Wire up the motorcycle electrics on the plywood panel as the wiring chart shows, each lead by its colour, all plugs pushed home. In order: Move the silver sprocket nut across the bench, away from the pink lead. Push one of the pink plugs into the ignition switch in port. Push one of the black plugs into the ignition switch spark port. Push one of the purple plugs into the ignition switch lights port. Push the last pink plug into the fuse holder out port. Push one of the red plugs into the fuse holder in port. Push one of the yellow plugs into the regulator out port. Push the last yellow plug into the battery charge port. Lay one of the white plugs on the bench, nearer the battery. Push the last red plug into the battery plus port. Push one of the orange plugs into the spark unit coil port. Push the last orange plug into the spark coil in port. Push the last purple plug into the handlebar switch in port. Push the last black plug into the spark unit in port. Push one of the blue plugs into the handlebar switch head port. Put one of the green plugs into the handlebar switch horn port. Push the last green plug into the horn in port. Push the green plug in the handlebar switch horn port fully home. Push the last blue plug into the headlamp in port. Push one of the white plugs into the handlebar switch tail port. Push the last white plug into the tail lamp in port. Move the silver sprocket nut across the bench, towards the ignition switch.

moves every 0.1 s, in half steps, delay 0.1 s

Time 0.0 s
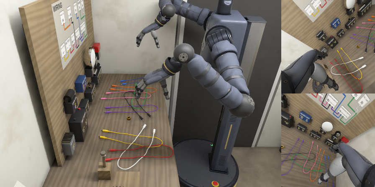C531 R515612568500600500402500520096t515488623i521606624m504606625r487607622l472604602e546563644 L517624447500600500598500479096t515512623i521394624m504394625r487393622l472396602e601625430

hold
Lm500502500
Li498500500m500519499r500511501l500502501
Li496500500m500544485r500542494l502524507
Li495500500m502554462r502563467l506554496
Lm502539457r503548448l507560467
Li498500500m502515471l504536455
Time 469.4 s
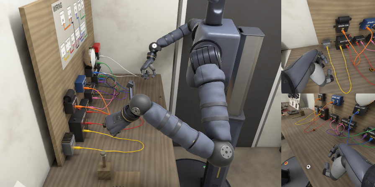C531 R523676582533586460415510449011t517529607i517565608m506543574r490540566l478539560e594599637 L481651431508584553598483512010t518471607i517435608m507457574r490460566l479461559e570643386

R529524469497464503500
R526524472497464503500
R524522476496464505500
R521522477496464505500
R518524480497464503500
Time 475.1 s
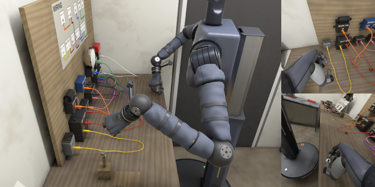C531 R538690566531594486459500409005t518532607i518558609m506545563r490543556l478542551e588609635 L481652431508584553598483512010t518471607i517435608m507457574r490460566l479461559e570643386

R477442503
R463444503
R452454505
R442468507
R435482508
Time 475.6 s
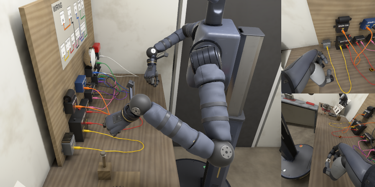C531 R527677567531594486459500409005t518532607i518558609m506545563r490543556l478542551e583608635 L481652431508584553598483512010t518471607i517435608m507457574r490460566l479461559e570643386

R432500505e448516490
R434516505
R440530506
R449542506
R459552504
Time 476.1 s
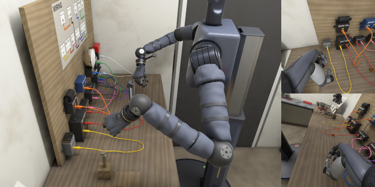C531 R510682568532594486459500409005t518532607i518558609m506545563r490543556l478542551e570614630 L481652431508584553598483512010t518471607i517435608m507457574r490460566l479461559e570643386

R470558504
R481556503
R491548500
R496534500
R499524502
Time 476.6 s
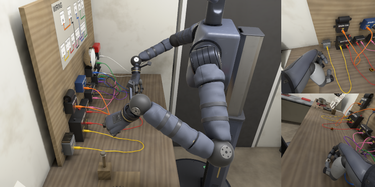C531 R505695569532594486459500409005t518532607i518558609m506545563r490543556l478542551e565621626 L481652431508584553598483512010t518471607i517435608m507457574r490460566l479461559e570643386

R500518500
R500516500
R500512500
R500508500t499504498i501494496
R500504500t500501499i501498499
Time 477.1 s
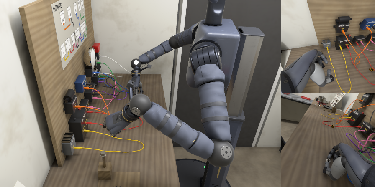C531 R505700569531594486459500409005t518532607i518558609m506545563r490543556l478542551e564624624 L481652431508584553598483512010t518471607i517435608m507457574r490460566l479461559e570643386

Rt500499500i500501500
Rt500497500i499502500
Rt500496501i499504500
Rt500494500i499509499m500499502r500499502l500500501
Rt499496499i499508499m500498506r500498504l501498503
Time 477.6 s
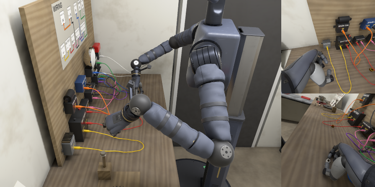C531 R505700569531594486459500409012t518528607i518563609m506545563r490543556l478542551e564624624 L481652431508584553598483512010t518471607i517435608m507457574r490460566l479461559e570643386

Rm500498507r501497505l501498506
Rm500499507r500499506l500499503
Rm500500505l500500502
Rr500501503l500500502
Rm500501502r500500502
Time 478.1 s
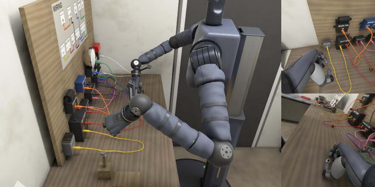C531 R505700569531594486459500409016t517525606i517569608m506543573r490541564l478540558e564624624 L481652431508584553598483512010t518471607i517435608m507457574r490460566l479461559e570643386

Rr500500502
Rm500500501l501500501
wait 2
Rl500499501
R500488500r500499500
R499472502
R495456506
R491450511e499472513
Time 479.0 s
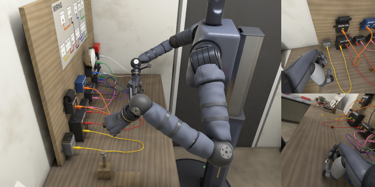C531 R505696569531594487459501409016t517525606i517569608m506543574r490540566l478539559e565621626 L481652431508584553598483512010t518471607i517435608m507457574r490460566l479461559e570643386

R486458518
R485472519
R486486518
R487492514
hold
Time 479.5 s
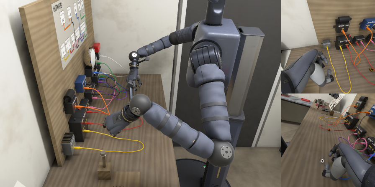C531 R501688573531594486459500409016t517525606i517569608m506543574r490540566l478539559e564618627 L481652431508584553598483512010t518471607i517435608m507457574r490460566l479461559e570643386

hold
hold
R502478501t500501500i500498499
R502454501t501504499i501496498m500500498r500501499l501500499
R506430501t500501500i500499500m500501500r500501500l501500500
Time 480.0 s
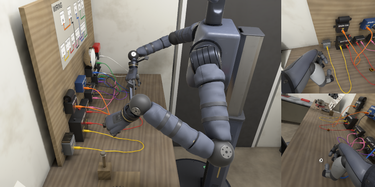C531 R500684574531594486459500409015t517526606i517567607m506543574r490540566l478539559e564616628 L481652431508584553598483512010t518471607i517435608m507457574r490460566l479461559e570643386

R512416499t500503499i500498499m500500499r500500499l500500499
R518410499t500501501i500499501m500500501r500500501l500500501
R520412500t500501500i500498500
R522424501i500500501e519464515
R520438500e518470513
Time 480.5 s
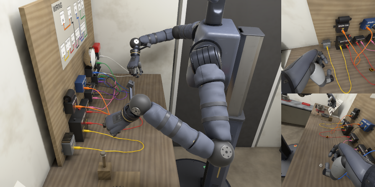C531 R504663574531594487459500409010t517529606i517565607m506543574r490540566l479539560e569608632 L481652431508584553598483512010t518471607i517435608m507457574r490460566l479461559e570643386

R516456498e514480508
R512472499
R506486501
hold
R500500500
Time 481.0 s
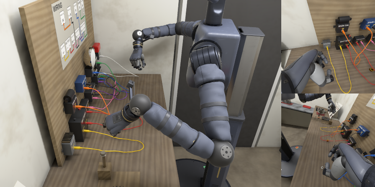C531 R508652574531594486459500409011t517529606i518565608m506544574r490540566l479539560e572603634 L481652431508584553598483512010t518471607i517435608m507457574r490460566l479461559e570643386

hold
hold
hold
hold
hold
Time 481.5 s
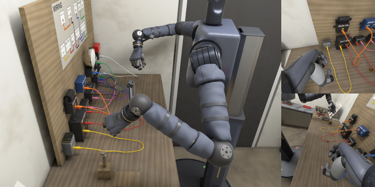C531 R508652574531594486459500409011t517529606i518565608m506544574r490540566l479539560e572603634 L481652431508584553598483512010t518471607i517435608m507457574r490460566l479461559e570643386

hold
hold
hold
hold
hold
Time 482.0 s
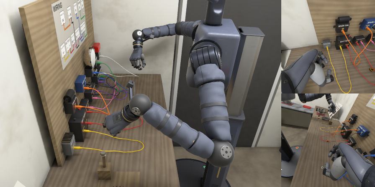C531 R508652574531594486459500409011t517529606i518565608m506544574r490540566l479539560e572603634 L481652431508584553598483512010t518471607i517435608m507457574r490460566l479461559e570643386

done
